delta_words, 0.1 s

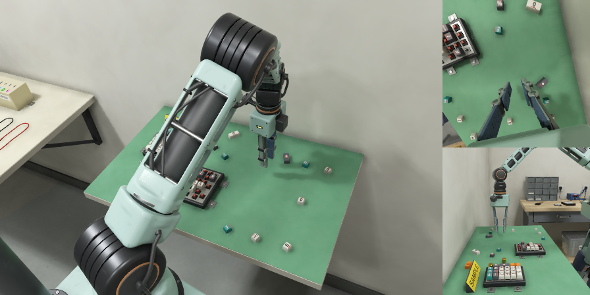R 55 782 777, -4 100 2, 54 0 84, 29. Base. Camera 847, -7 69 73, 100 10 0

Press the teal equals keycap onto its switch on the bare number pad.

R right 64 down 8 away 8 cw 2 tipright 2 B500500500
